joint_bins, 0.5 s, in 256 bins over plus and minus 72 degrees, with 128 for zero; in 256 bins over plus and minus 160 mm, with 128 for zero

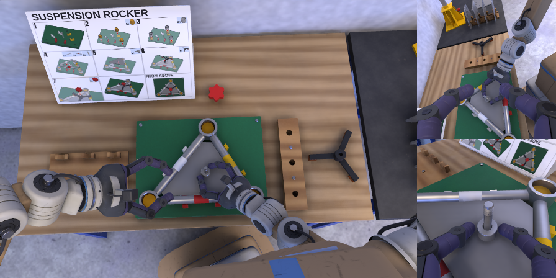R joints -19 -5 -21 86 3 -13 80, 359 -75 68, 78 32 -54, 36 -93 -2, 29, tips 0 -23 146, 0 23 146. L joints 61 31 -48 113 -77 9 134, 316 33 383, -15 -76 -63, -89 39 -26, 32, tips 0 25 146, 0 -24 147. Torso joints 743. Base. Camera 157 18 1159, 25 -12 -96, -44 -90 0

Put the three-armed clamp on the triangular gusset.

123 128 127 145 129 115 125 72 128 126 128 128 130 128 128 128 128 128 128 128 128 65 128 128 128 128 128 128 128 128 128 128
